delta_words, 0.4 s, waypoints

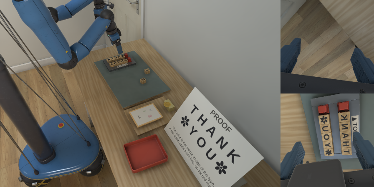R -146 685 1114, 13 96 23, 48 14 -87, 93. L -253 658 1365, 9 100 3, -44 7 -89, 94. Camera 817, 0 70 72, 100 0 0

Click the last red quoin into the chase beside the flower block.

R left 62 up 56 near 54 tipaway 4 ccw 3 tipleft 2 open 1 L away 1
